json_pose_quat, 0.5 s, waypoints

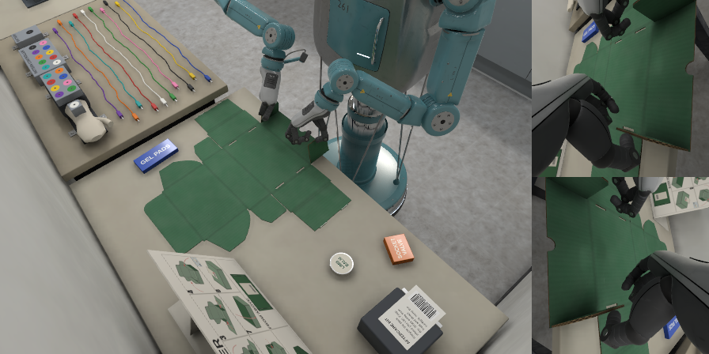R 399 -91 861, 10 -28 -95, 76 64 -11, 22, tips 16 21 107, 17 73 108, 6 44 74. L 400 96 861, 10 28 -95, -76 64 11, 22, tips 16 -21 106, 17 -73 107, 6 -43 75. Base. Camera 907 596 1700, -34 -48 -81, -75 65 -8
{"right": {"position": [0.399, -0.091, 0.861], "rotation": [0.104, 0.411, 0.899, -0.109], "gripper": 0.022, "thumb": [0.016, 0.021, 0.107], "index": [0.017, 0.073, 0.108], "middle": [0.006, 0.044, 0.074]}, "left": {"position": [0.400, 0.096, 0.861], "rotation": [0.103, -0.408, 0.901, 0.110], "gripper": 0.022, "thumb": [0.016, -0.021, 0.106], "index": [0.017, -0.073, 0.107], "middle": [0.006, -0.043, 0.075]}, "base": [0.000, 0.000, 0.000]}

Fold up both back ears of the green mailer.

{"right": {"position": [0.438, -0.141, 0.874], "rotation": [0.052, 0.421, 0.905, 0.004], "thumb": [0.017, 0.021, 0.106], "index": [0.017, 0.073, 0.107]}, "left": {"position": [0.438, 0.146, 0.873], "rotation": [0.047, -0.416, 0.908, -0.004], "index": [0.016, -0.073, 0.107], "middle": [0.006, -0.044, 0.075]}}
